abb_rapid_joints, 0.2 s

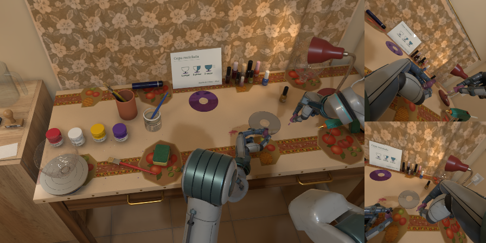R joints 148 54 60 112 73 80 -125, 536 -141 930, 10 30 -95, 96 -28 1, 0, tips 15 38 122, 16 61 122, 7 32 71, -8 28 65, -17 31 57. L joints 156 -5 24 133 -25 76 65, 523 -50 863, 42 -91 -2, -91 -42 2, 11, tips 15 -33 121, 24 -58 122, 5 -60 123, -8 -29 64, -17 -31 56. Torso joints 544. Camera -84 227 1654, 65 -1 -76, -4 -100 -2
T_ROB_R: MoveAbsJ [147.7,53.9,60.0,111.6,72.9,80.2,-125.5], vmax, fine, tool0;
T_ROB_R: g_MoveTo 0.0;
T_ROB_R: Set_thumb [15.0,37.8,121.7];
T_ROB_R: Set_index [15.9,60.8,122.0];
T_ROB_R: Set_middle [6.7,32.2,70.6];
T_ROB_R: Set_ring [-7.7,28.1,64.8];
T_ROB_R: Set_little [-16.8,31.0,56.7];
T_ROB_L: MoveAbsJ [156.4,-4.6,24.5,132.9,-25.3,75.8,65.2], vmax, fine, tool0;
T_ROB_L: g_MoveTo 11.2;
T_ROB_L: Set_thumb [14.6,-32.6,121.4];
T_ROB_L: Set_index [23.6,-57.6,121.8];
T_ROB_L: Set_middle [5.4,-60.1,122.5];
T_ROB_L: Set_ring [-8.1,-28.9,64.2];
T_ROB_L: Set_little [-16.9,-31.2,56.4];
Set_torso [543.7];

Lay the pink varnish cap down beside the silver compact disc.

T_ROB_R: MoveAbsJ [147.3,56.9,58.1,115.1,67.8,78.9,-114.8], vmax, fine, tool0;
T_ROB_R: Set_thumb [16.6,49.4,116.7];
T_ROB_R: Set_index [17.2,49.6,119.1];
T_ROB_R: Set_middle [6.7,31.9,71.1];
T_ROB_R: Set_ring [-7.9,28.3,64.0];
T_ROB_R: Set_little [-16.2,30.5,57.7];
T_ROB_L: MoveAbsJ [156.4,-4.6,24.5,132.8,-25.2,75.8,65.2], vmax, fine, tool0;
T_ROB_L: g_MoveTo 0.0;
T_ROB_L: Set_thumb [17.4,-51.3,114.4];
T_ROB_L: Set_index [21.9,-48.7,118.9];
T_ROB_L: Set_middle [5.5,-51.6,118.9];
T_ROB_L: Set_ring [-8.6,-29.2,62.5];
T_ROB_L: Set_little [-16.2,-31.2,57.3];
